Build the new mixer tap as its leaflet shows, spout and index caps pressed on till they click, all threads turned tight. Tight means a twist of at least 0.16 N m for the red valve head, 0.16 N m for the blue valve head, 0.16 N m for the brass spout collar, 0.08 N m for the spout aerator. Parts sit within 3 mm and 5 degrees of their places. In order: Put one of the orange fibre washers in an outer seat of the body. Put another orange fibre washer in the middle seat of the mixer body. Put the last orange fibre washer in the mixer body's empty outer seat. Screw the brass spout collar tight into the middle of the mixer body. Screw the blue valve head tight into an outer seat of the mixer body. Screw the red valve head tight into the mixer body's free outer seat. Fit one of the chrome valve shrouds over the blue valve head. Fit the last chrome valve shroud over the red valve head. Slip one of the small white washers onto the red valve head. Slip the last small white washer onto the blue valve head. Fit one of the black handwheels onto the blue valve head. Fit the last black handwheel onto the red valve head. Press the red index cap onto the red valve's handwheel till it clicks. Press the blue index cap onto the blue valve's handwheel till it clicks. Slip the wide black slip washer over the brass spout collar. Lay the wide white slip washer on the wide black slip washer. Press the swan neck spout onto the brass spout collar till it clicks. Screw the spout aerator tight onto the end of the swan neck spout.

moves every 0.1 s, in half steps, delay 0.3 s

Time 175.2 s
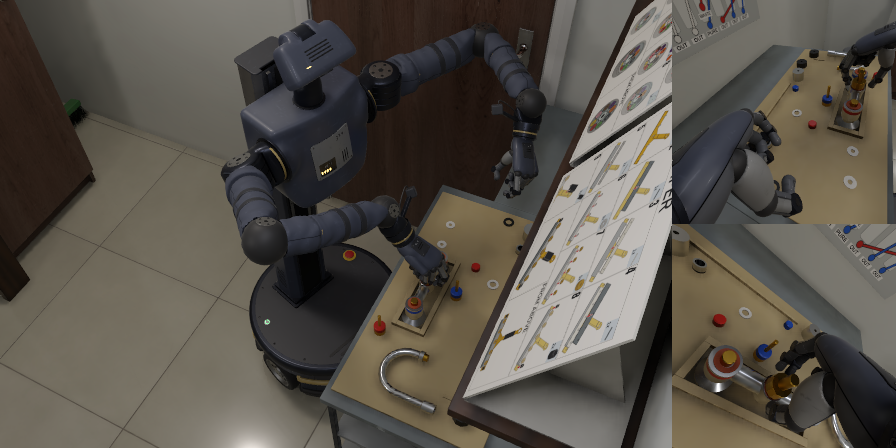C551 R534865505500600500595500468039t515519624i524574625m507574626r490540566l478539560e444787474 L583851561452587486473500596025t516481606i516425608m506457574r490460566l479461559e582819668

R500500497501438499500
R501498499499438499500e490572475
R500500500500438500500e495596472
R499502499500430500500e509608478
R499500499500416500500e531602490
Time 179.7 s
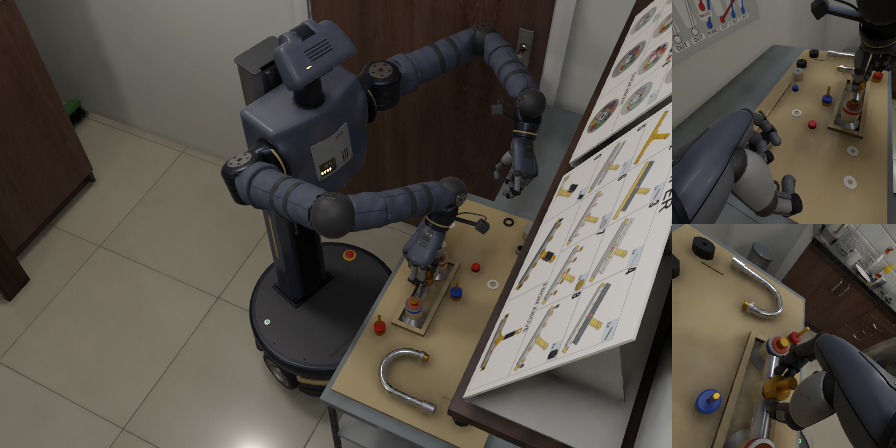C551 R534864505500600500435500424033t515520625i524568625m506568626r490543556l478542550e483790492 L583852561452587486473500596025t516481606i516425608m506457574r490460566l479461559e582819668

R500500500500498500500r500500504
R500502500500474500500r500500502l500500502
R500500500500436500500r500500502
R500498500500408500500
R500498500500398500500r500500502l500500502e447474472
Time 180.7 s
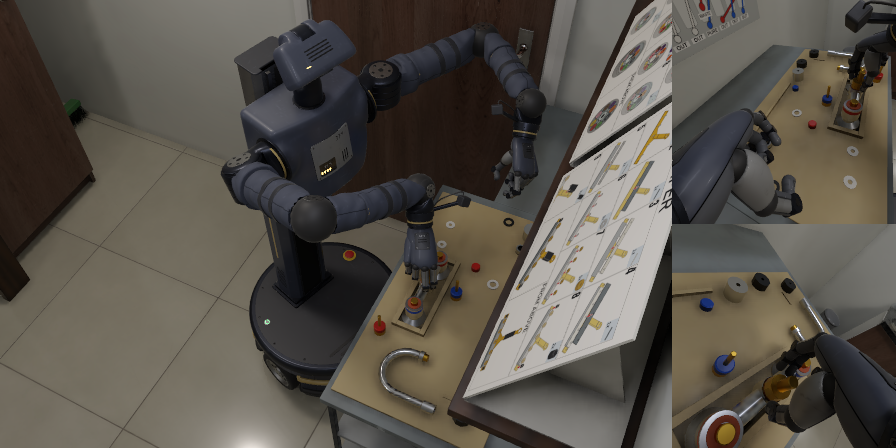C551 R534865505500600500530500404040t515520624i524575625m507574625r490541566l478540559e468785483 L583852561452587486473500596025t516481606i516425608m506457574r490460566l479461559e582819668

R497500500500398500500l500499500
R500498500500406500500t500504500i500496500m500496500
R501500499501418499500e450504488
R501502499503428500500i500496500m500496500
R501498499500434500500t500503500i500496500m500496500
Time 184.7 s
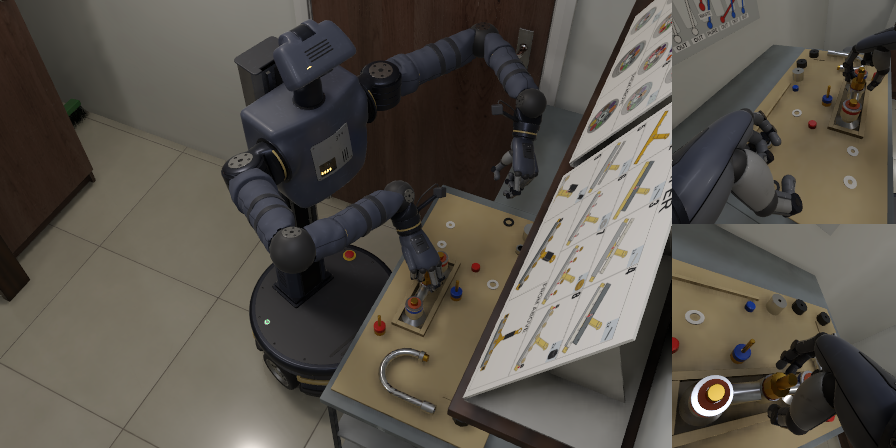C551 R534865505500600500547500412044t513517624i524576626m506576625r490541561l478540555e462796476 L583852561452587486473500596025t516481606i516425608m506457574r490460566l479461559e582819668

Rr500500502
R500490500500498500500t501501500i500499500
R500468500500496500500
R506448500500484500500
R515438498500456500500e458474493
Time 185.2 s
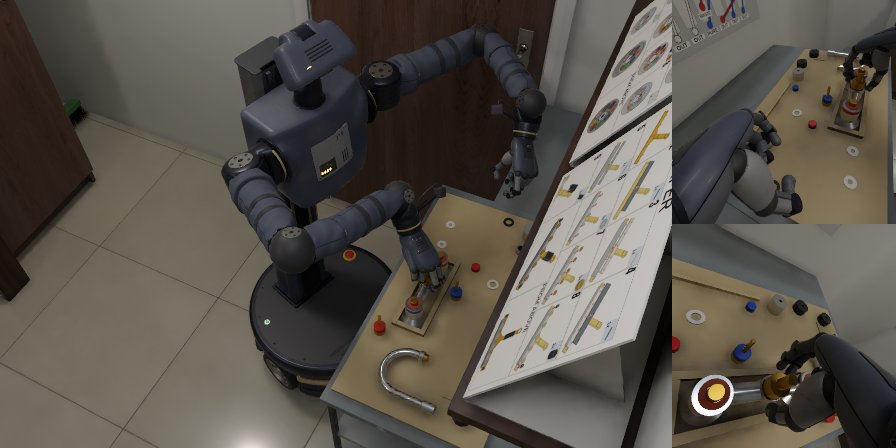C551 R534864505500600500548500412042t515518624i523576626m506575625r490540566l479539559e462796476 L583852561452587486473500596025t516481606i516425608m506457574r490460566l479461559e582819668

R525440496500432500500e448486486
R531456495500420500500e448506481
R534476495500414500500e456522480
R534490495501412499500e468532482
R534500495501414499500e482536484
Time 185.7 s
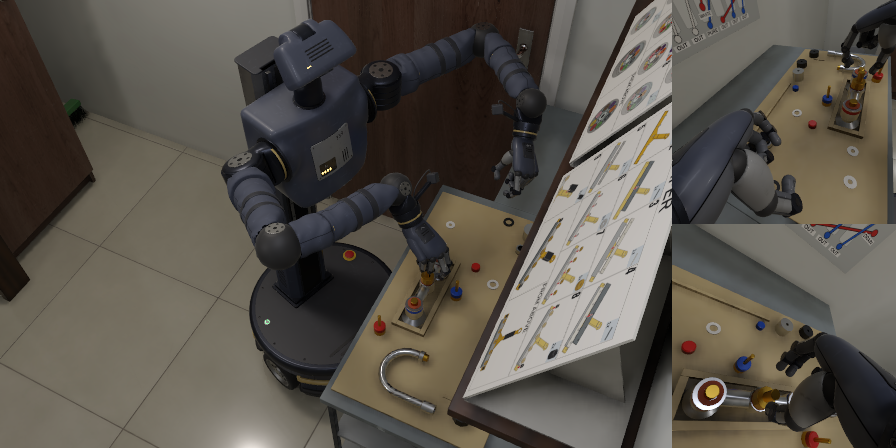C551 R538850504500600500577500436041t515519625i523575626m506575625r490540566l479539559e452792473 L583852561452587486473500596025t516481606i516425608m506457574r490460566l479461559e582819668

R532510494501416499500
R531522495500420500500
R531540495500422500500
R528554495500426497500
R520562496500448497500
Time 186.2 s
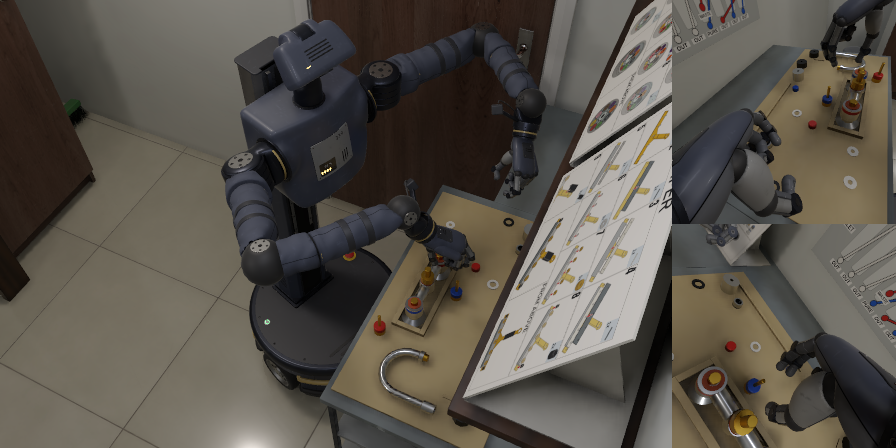C551 R547850503499600500599500511041t515519625i523575626m506575625r490540566l479539559e450803470 L583852561452587486473500596025t516481606i516425608m506457574r490460566l479461559e582819668

R510556498499472499500
R503532500
R499510501500498500500
hold
hold
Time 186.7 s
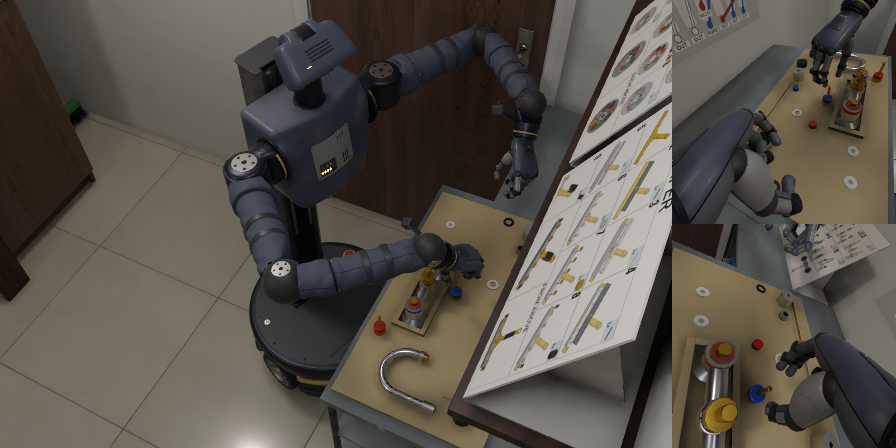C551 R552864502500600500584500555041t515519625i523575626m506575625r490540566l479539559e456817470 L583852561452587486473500596025t516481606i516425608m506457574r490460566l479461559e582819668

R500518500
R500538503499498499500e500512500
R499552504e500516500
R499554501
R499546501
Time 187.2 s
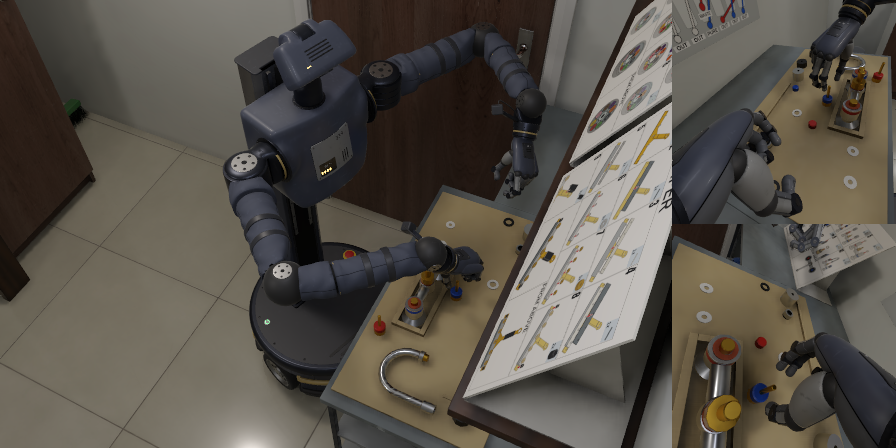C551 R552867503500600500584500555041t515519625i523575626m506575625r490540566l479539559e456818470 L583852561452587486473500596025t516481606i516425608m506457574r490460566l479461559e582819668

R500532500
R500518500
hold
hold
Rt500505500i500495500m500496500
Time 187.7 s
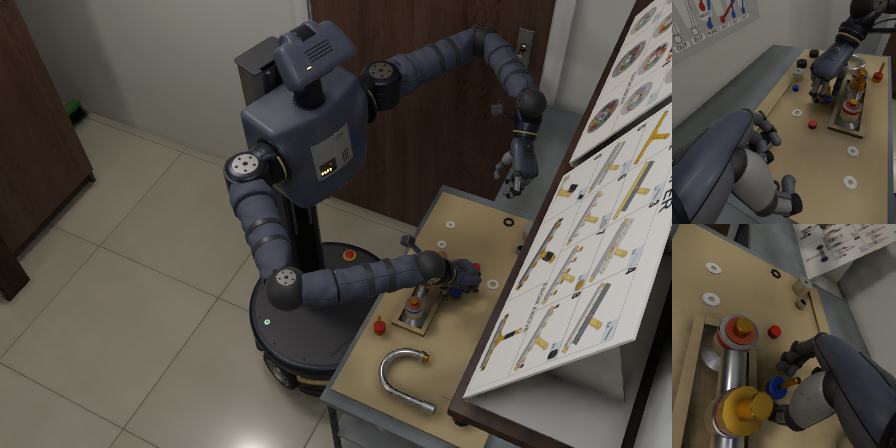C551 R552878503500600500583500556041t515519625i523575626m506575625r490540566l479539559e457823470 L583852561452587486473500596025t516481606i516425608m506457574r490460566l479461559e582819668

Ri500494500m500495500
Rt500506500i500494500m500495500
Rt500505500i500494500m500495500
Rt500505500i500494500m500495500
Rt500505500i500494500m500495500
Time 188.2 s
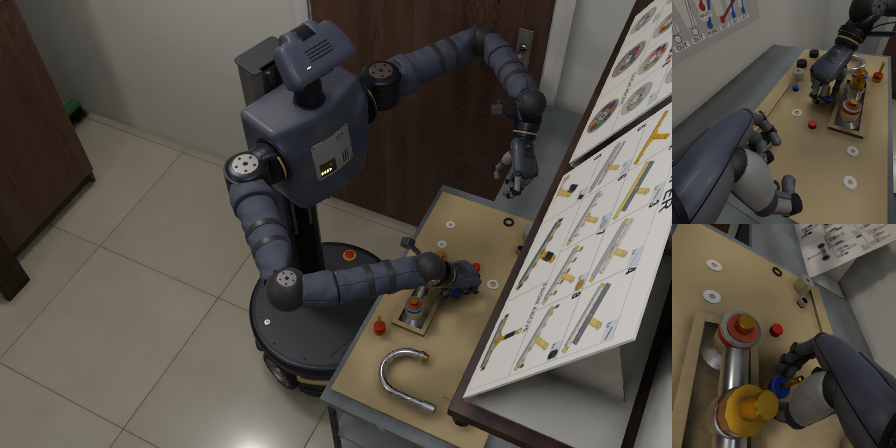C551 R552879503500600500583500556032t515523625i523569626m506571625r490540566l479539559e457823470 L583852561452587486473500596025t516481606i516425608m506457574r490460566l479461559e582819668

Rt500501500i500494500m500495500
Ri500499499m500495500
Rt500506499i500496499m500499500
Rt501515496i499494498m500497498r500500498l500501499
Rt502521494i499491497m500495497r500500497l500500497
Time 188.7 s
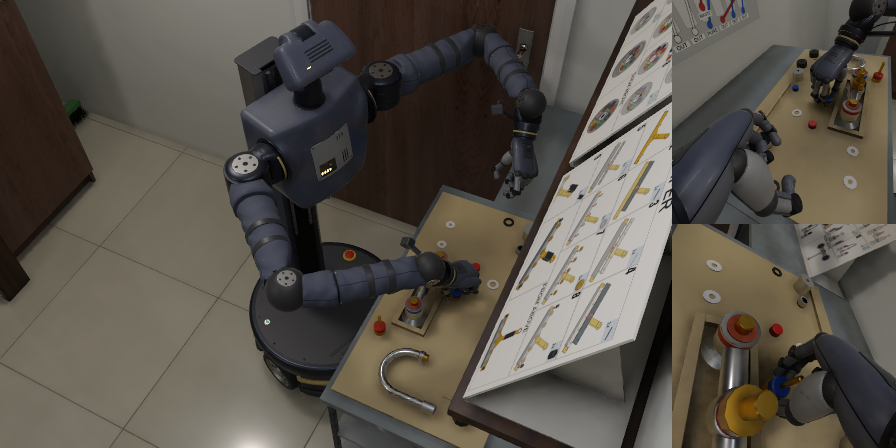C551 R552879503500600500583500556024t515525625i524564626m506564626r490540566l479539559e456823470 L583852561452587486473500596025t516481606i516425608m506457574r490460566l479461559e582819668

Rt501516496i499492498l501500497
Rr500500497l501500497
Ri498491498r500500497l501501497
hold
Rt502514496r500500497l500500498
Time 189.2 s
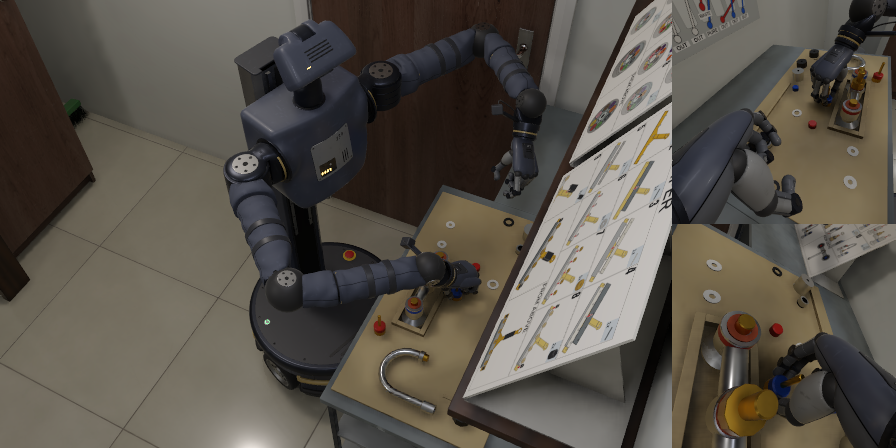C551 R552879503500600500583500556022t515528625i525564626m506565625r490540563l479539556e456823470 L583852561452587486473500596025t516481606i516425608m506457574r490460566l479461559e582819668

Rl500500498
R499496499r500501497l500500498
R497476500500498500500
R494450498500494500500
R483426493500480500500t502515496r499501498l500501499
R468414485500466500500t502516496i498491497e489470498
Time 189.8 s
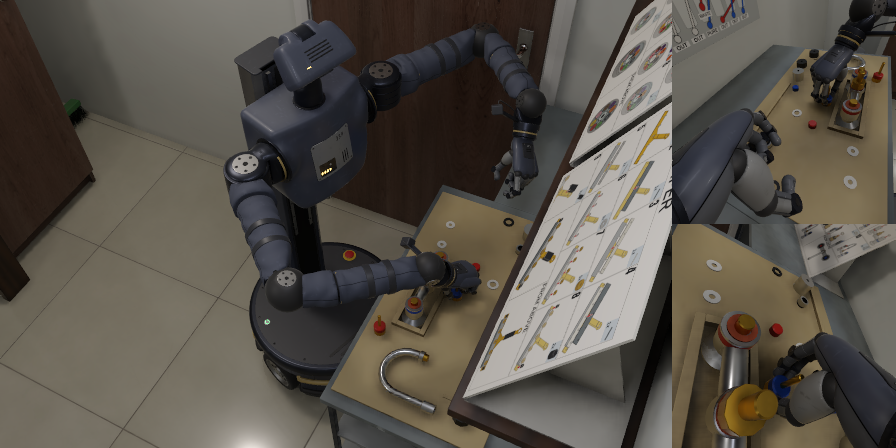C551 R552878503500600500583500556022t515527624i524564626m506565625r491541558l479540553e456822470 L583852561452587486473500596025t516481606i516425608m506457574r490460566l479461559e582819668

R453412475500448500500t503518495i498490496m500493497r499501499
R440420468500432500500t503520494i498489496m500492497r500502499l500501499
R431436463501422501500
R427456462500418503500e503488503
R431490463499420501500e506496502
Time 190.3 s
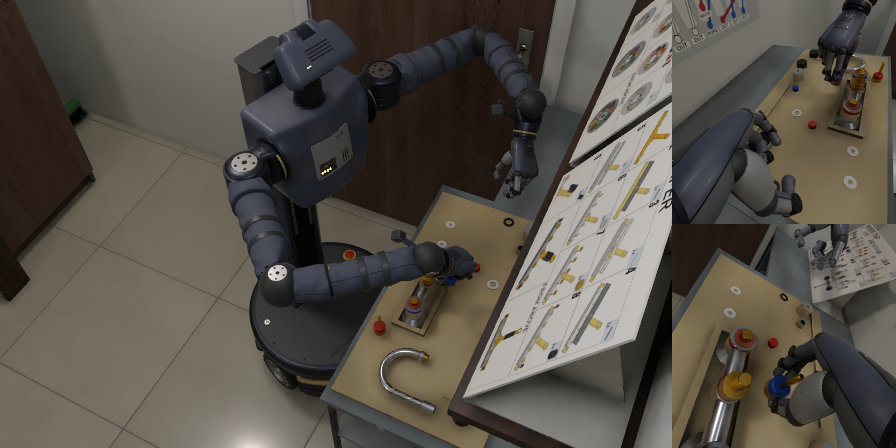C551 R542855498501600499556500583022t515528625i524564626m506564625r490542556l478541551e453817469 L583852561452587486473500596025t516481606i516425608m506457574r490460566l479461559e582819668

R440518468499430501500e504510501
R462540480500456503500e501520501
R482546490500480503500e503522500
R494532498e500516500
Re503502500
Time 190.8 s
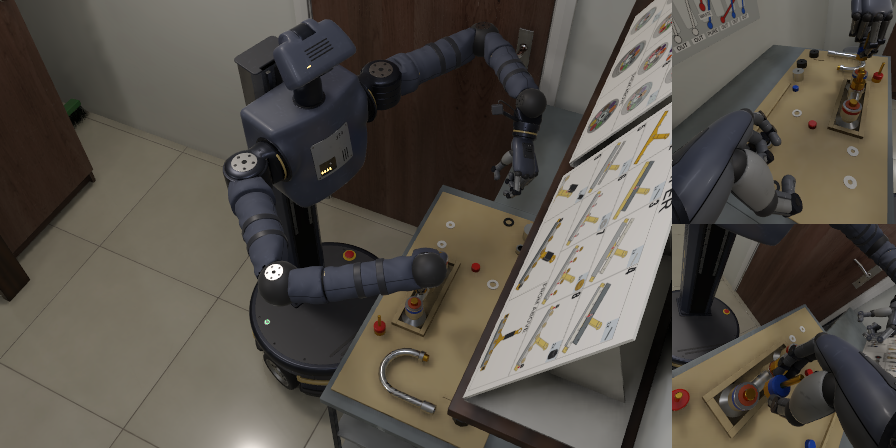C551 R526854489501600500496500600021t516528624i524564626m506564625r490543556l478542551e454817469 L583852561452587486473500596025t516481606i516425608m506457574r490460566l479461559e582818668

hold
hold
R500506500500500503500
R501512501500500506500
R501516501
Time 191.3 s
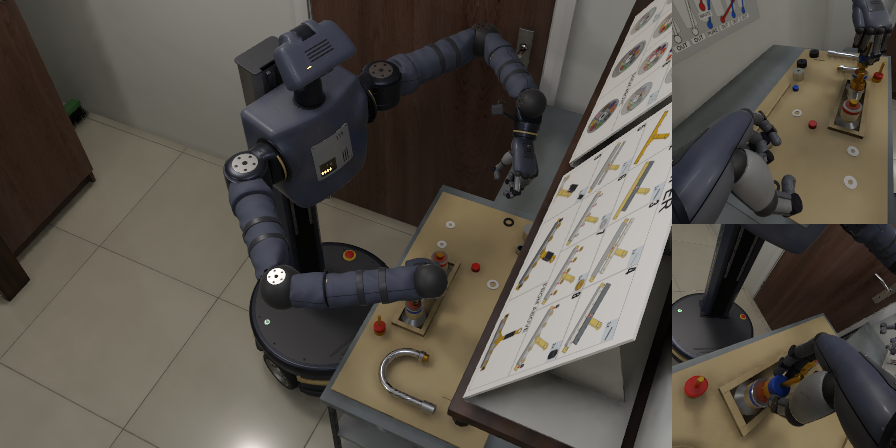C551 R525858489500600500493500600021t516528624i524564626m506564625r490543556l478542551e454819469 L583852561452587486473500596025t516481606i516425608m506457574r490460566l479461559e582819668

R500516500
R497510500
R499504501
hold
hold
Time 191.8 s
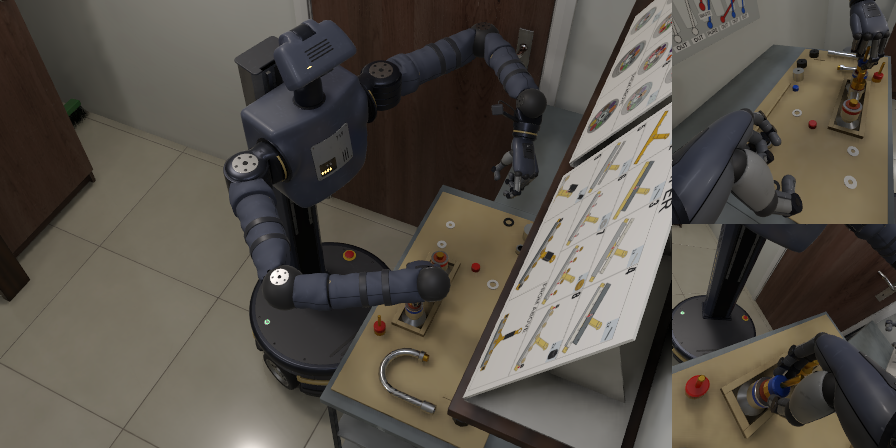C551 R526862489498600500493500600021t516527625i524564626m506564625r490543556l478542551e455821469 L583852561452587486473500596025t516481606i516425608m506457574r490460566l479461559e582819668

R500500500500546500500
R500500500500590500500e417502480
R500500500501608499500t501519494
R500502500501608499500e403486486
R500500500500604500500
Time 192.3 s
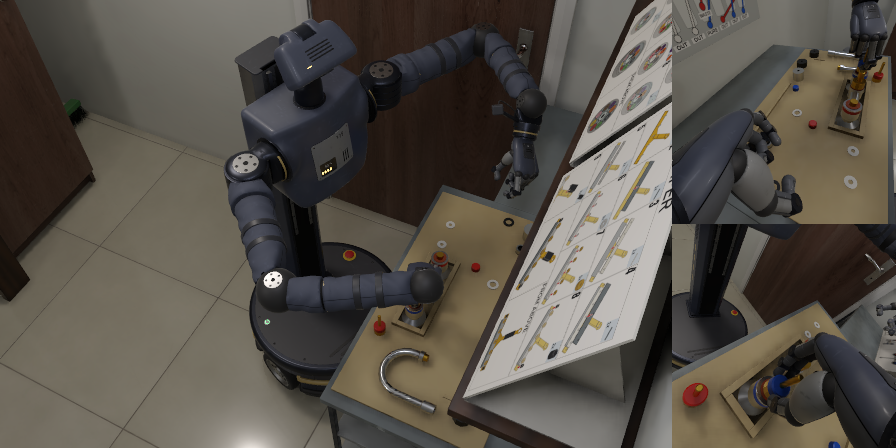C551 R526862489497600500526500597021t516527625i524563625m506564625r490543556l478542551e446821467 L583852561452587486473500596025t516481606i516425608m506457574r490460566l479461559e582819668

R500500500500598500500e426468499
R500500500501592499500
R500500500501586499500
R500500500501582499500
R500500500500580500500e497462503
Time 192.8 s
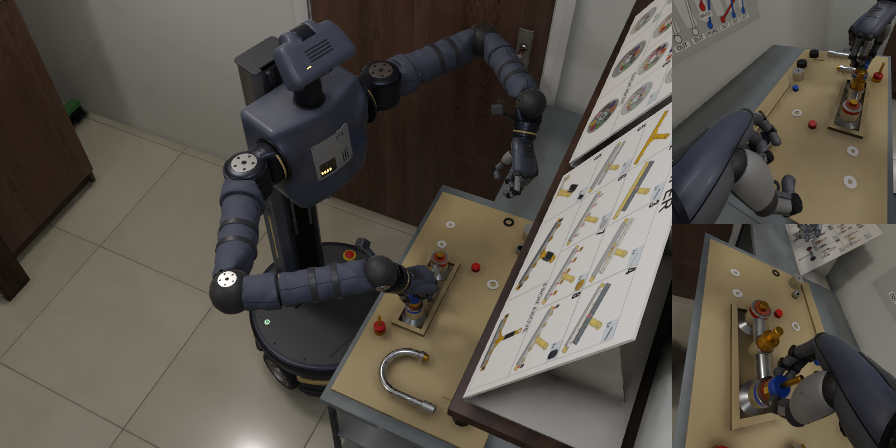C551 R526862489499600502593500536021t515527624i524563625m506564625r490543556l478542551e426815466 L583851561452587486473500596025t516481606i516425608m506457574r490460566l479461559e582819668

R500500500500582500500
R499502499501586501500
R499502499501594501500
R499502499500602500500e583480506
R499502499500608500500
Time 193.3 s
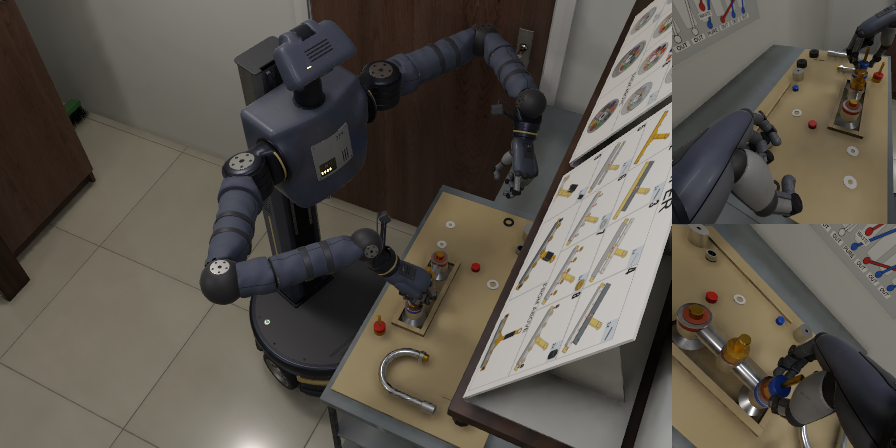C551 R526862489501600502592500461021t514528624i524564625m506565625r490543556l478542551e427808466 L583852561452587486473500596025t516481606i516425608m506457574r490460566l479461559e582819668

R499502499500610500500e610486520
R499502499501610501500e609488527
R497502500500610503500e600460538
R497502500500610503500e593432552
R497502500500610503500e582422562
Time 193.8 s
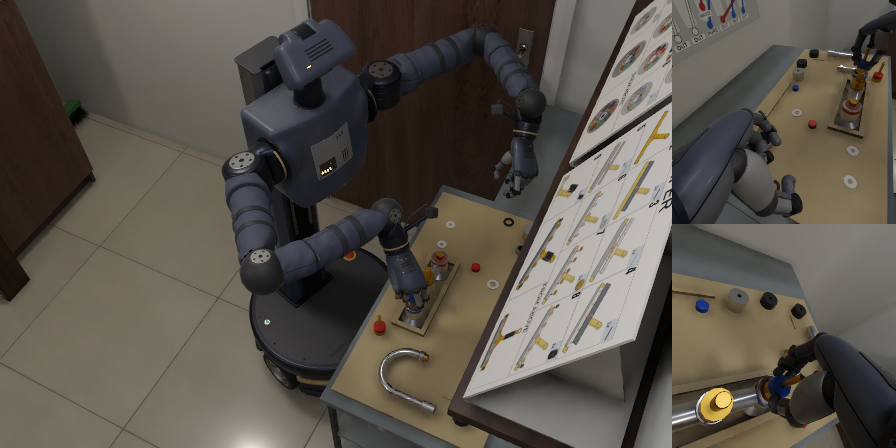C551 R526862489503600500518500402021t515528624i524564625m506564625r490543556l478542551e452804470 L583852561452587486473500596025t516481606i516425608m506457574r490460566l479461559e582819668

R497502500500610500500e569430564
R497500500500596500500t501512497i499493498m500495498e552464546
R497500500500554500500t500503500i500498500m500499500
Rt500499500i500501500m500501500
Rt500498500i500503500m500503500
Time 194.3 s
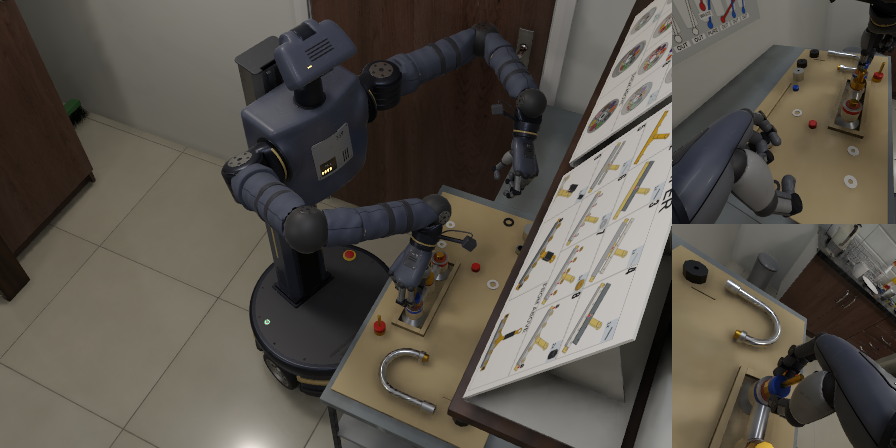C551 R525862489501600498427499431022t516527624i524564625m506564625r490543556l478542551e472788485 L583852561452587486473500596025t516481606i516425608m506457574r490460566l479461559e582819668

Rt500498500i500504500m500504500
Rt500496500i500507500m500506500r500499501l500500501
Rt500496499m500505500r500498504l500499503
Rr500499503l501497504
Rt500499500r500498506l500499504
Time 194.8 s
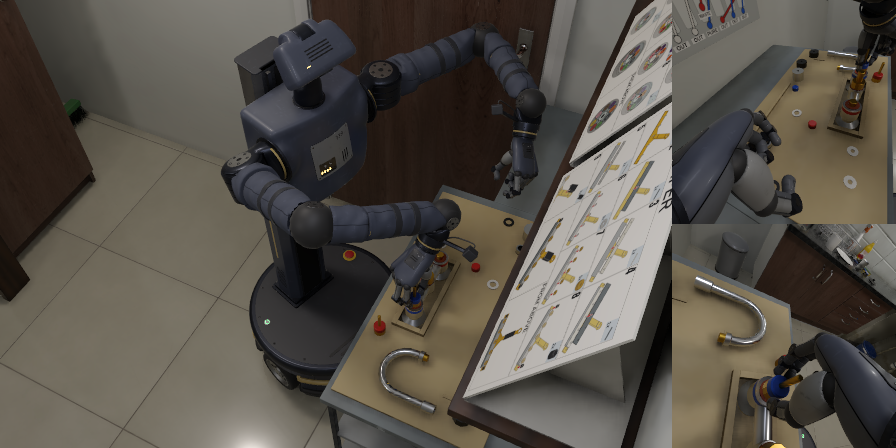C551 R525862489501600498423499437030t515523625i524568626m506568625r490543556l478542551e473788485 L583852561452587486473500596025t516481606i516425608m506457574r490460566l479461559e582819668

Ri499501500r500500504l500499503
R500500500503500500500r500499503l500500502
R500500497504492501500t500501500r500500502l500500502
R500500497503454503500m500501501r500500502l501500502
R500500500501412501500r500500502e462478488
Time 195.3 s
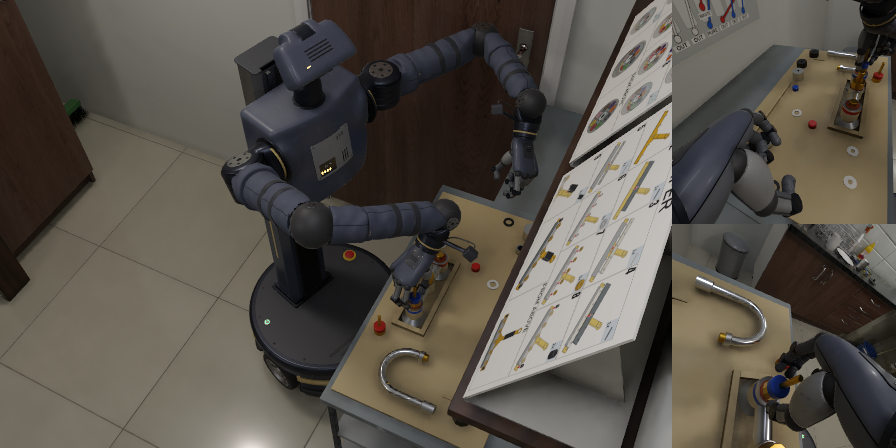C551 R525862489501600498423500437036t515520625i524572626m506572625r490541562l478539556e473788485 L583852561452587486473500596025t516481606i516425608m506457574r490460566l479461559e582819668

R499498501500392500500r500500502l501500502
R499498501500388500500
R500500500500388500500e417490470
R501500499500388500500l500500501
R500498500500388500500e397510465
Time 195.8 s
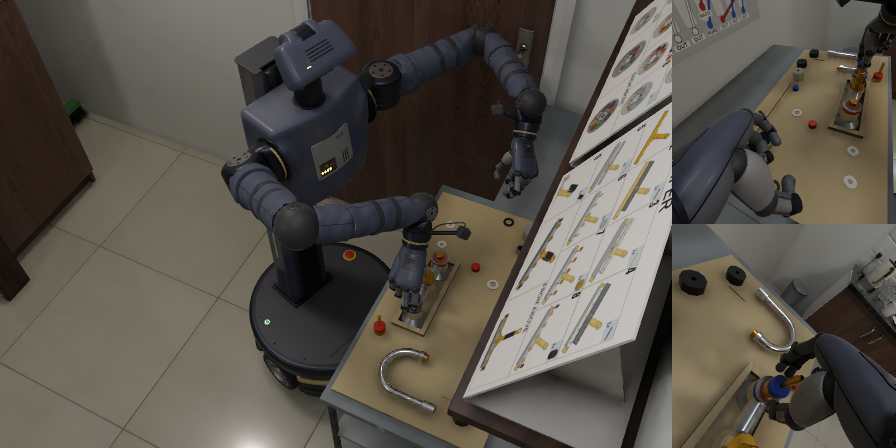C551 R525862488500600500488500401036t515521624i523572626m506573626r490541565l479539559e461784480 L583852561452587486473500596025t516481606i516425608m506457574r490460566l479461559e582819668

R499498501501390499500
R499500501501398499500e406524476
R500502500501406499500e427516489
R501500499500414497500e440508495
R501498499501426499500
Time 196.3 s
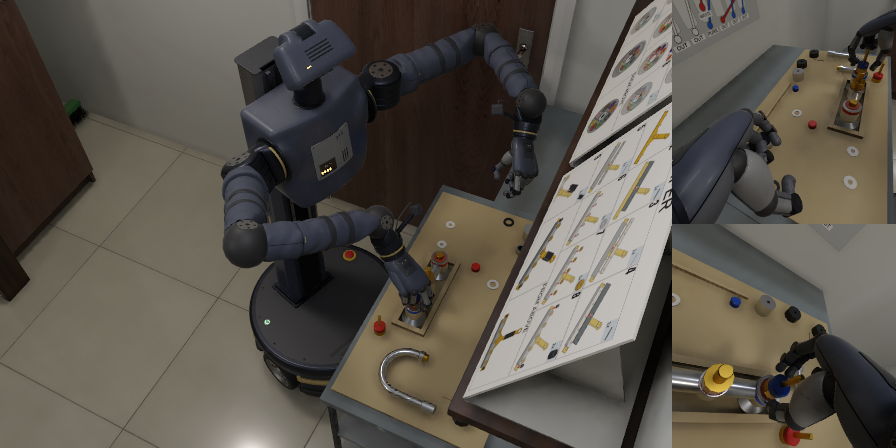C551 R525862489499600500579501438036t515521624i523572626m506573626r490541566l479539560e436788472 L583851561452587486473500596025t516481606i516425608m506457574r490460566l479461559e582819668

R501498499500434500500
R501500499500434500500e484544485
R501500499500432500500e486576477
R500500497500430500500e497592476
R499502499500426500500e509592481
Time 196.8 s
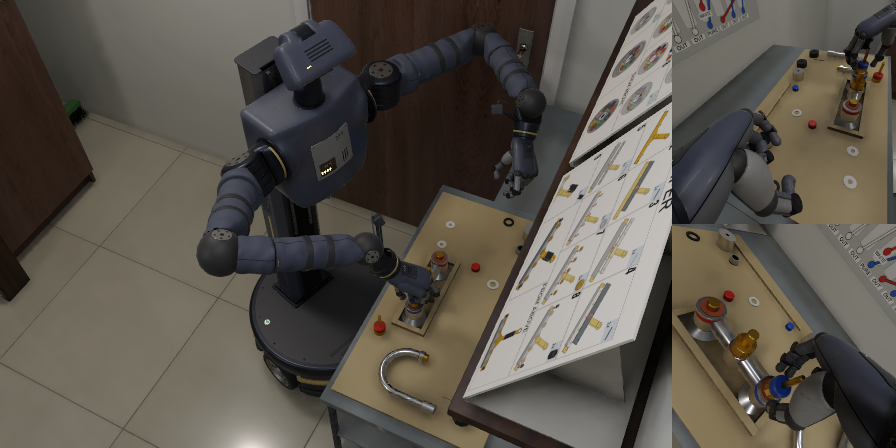C551 R526862489500600500600500504036t515521624i523572626m506573626r490541566l479539560e426793470 L583852561452587486473500596025t516481606i516425608m506457574r490460566l479461559e582819668

R500502500500414500500e537592488
R500500500500400500500t500503500i500497500m500496500 Le499500501
R500500500500392500500t500505500i500494500m500494500e579542501
R501498501499388499500m500494500
R499502501499386499500t500504500i500494500m500494500e602512515
